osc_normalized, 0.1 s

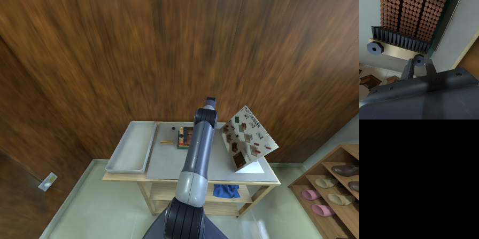R 342 -596 928, 0 -1 -100, 97 -26 0, 29. Base. Camera 0 87 1566, 54 -58 -61, -73 -68 0

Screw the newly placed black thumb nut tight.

[0.000, 0.000, 0.000, 0.005, 0.000, -0.323, 1.00, 0.000, 0.000, 0.000]
